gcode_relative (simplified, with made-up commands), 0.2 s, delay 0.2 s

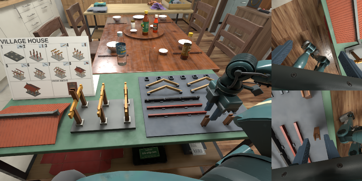R 252 -431 94, 1 0 -100, -93 37 -1, 34. L 410 312 278, 1 1 -100, 58 -82 0, 110. Base. Head -26 43. Camera 104 -36 498, 66 -32 -68, -44 -90 0

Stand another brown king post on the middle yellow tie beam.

T1 G91 G1 X0.0 Y0.1 Z-15.3
